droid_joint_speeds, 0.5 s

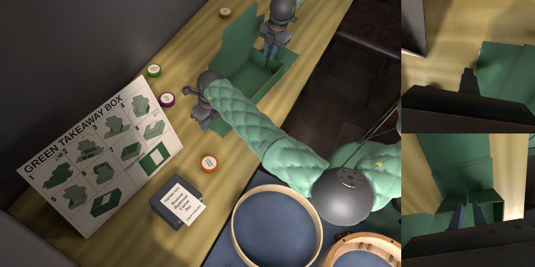R joints 94 30 -90 110 -87 84 6, 698 27 74, 3 11 -99, -96 28 0, 20. L joints 112 54 -122 98 94 -77 21, 812 407 22, 4 12 -99, -35 -93 -13, 0. Torso joints 468. Camera 575 997 976, 21 -49 -84, -92 -39 0

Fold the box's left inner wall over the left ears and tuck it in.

[0.00, 0.00, 0.00, 0.00, 0.00, 0.00, 0.00, 0.80, -0.02, -0.01, 0.00, 0.01, -0.01, 0.02, 0.02, 1.00, 0.000]
